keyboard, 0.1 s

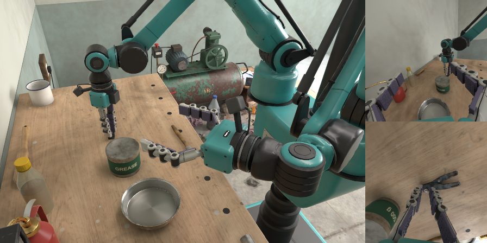R -242 582 752, 0 100 0, 28 0 96, 19. L -37 328 438, -85 7 53, 53 -5 85, 116. Camera 619, 0 59 81, 100 -1 0

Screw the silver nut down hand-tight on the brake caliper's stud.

R> x11
